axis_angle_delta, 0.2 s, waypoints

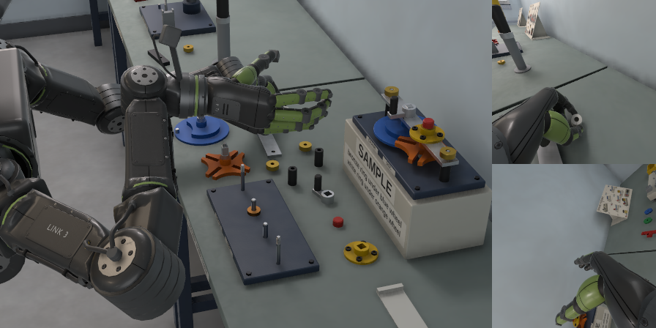R 489 -224 482, 90 44 4, 43 -88 -21, 96, tips 15 -12 123, 21 106 124, 4 106 125, -13 107 122, -28 104 102. L 698 480 22, 56 -15 -82, -26 -97 0, 10, tips 15 -29 124, 16 -64 125, 7 -44 66, -10 -41 60, -21 -40 54. Base. Camera 143 -1241 1027, 22 81 -54, 96 -26 -1

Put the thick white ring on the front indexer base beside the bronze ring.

right position: 0.0 0.0 0.0; rotation: 0.11 -0.99 -0.04 0.1
left position: -1.0 -2.4 2.7; rotation: -0.01 0.02 -1.00 2.5; gripper: 0.0; thumb: 0.0 -0.5 -0.1; index: 0.1 0.5 -0.1; middle: 0.0 0.0 -0.1; ring: 0.0 0.0 0.0; little: 0.0 -0.1 -0.1
base: 0.0 0.0 0.0
